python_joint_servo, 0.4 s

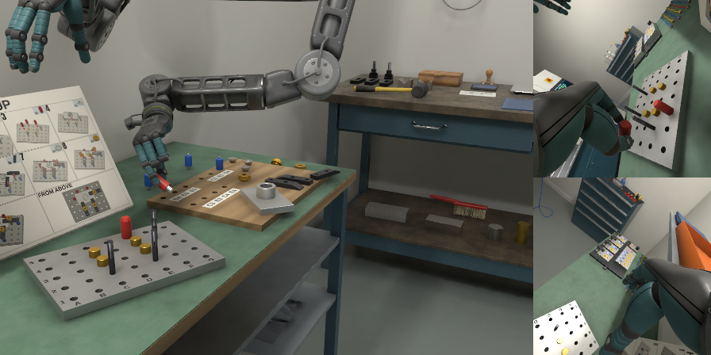R joints 47 7 -38 89 12 -93 37, 634 -48 370, 0 0 -100, 100 0 0, 96, tips 15 -12 123, 21 106 124, 4 106 125, -13 107 122. L joints 19 0 -72 81 -43 -98 73, 431 -15 117, 25 45 -86, -92 -16 -35, 6, tips 15 -31 124, 16 -61 125, 7 -45 63, -10 -42 56. Torso joints 552. Base. Camera 1303 565 471, -88 -35 -32, -38 93 1
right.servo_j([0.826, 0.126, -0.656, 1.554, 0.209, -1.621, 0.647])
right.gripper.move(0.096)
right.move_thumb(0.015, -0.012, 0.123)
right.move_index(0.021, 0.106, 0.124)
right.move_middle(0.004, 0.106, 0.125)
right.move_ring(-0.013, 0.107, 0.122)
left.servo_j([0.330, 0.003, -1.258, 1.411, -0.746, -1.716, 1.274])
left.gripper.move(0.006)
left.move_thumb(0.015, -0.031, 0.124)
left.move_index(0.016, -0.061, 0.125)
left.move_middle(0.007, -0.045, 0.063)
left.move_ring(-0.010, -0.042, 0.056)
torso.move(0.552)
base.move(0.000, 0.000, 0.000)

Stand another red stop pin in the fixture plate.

right.servo_j([0.826, 0.126, -0.656, 1.553, 0.209, -1.620, 0.647])
left.servo_j([0.420, -0.030, -1.179, 1.326, -0.621, -1.602, 1.522])
left.gripper.move(0.000)
left.move_thumb(0.016, -0.045, 0.120)
left.move_index(0.018, -0.047, 0.120)
left.move_middle(0.007, -0.044, 0.063)
